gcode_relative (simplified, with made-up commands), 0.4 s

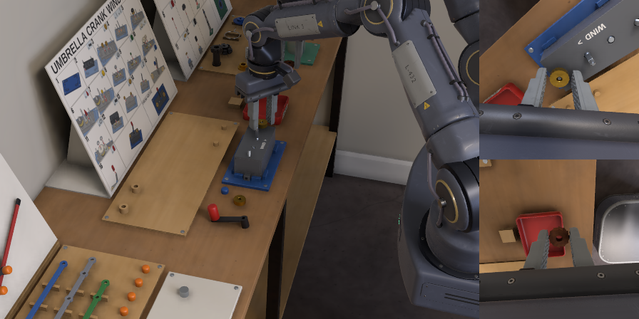R 494 -353 110, 0 0 -100, -100 -3 0, 26. L 502 -155 70, 0 0 -100, 64 77 0, 32. Base. Camera 147 1218 1010, 23 -77 -59, -96 -29 1

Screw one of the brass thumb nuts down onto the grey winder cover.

T1 G91 G1 X0.0 Y0.0 Z0.0 A0.0 B0.0 C0.0 S16.7
T2 G91 G1 X0.5 Y-0.1 Z0.1 A0.2 B0.2 C2.9 S31.8
